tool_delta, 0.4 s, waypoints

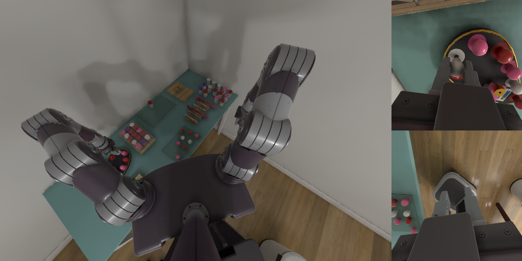R 263 677 391, 0 100 0, 92 0 -39, 28. L -528 820 267, 1 100 0, 56 -1 -83, 25. Base. Head -17 63. Camera 881, 0 89 45, 100 0 0

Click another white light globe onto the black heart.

R500500500500500500500 L500501521501500500475 B500500500
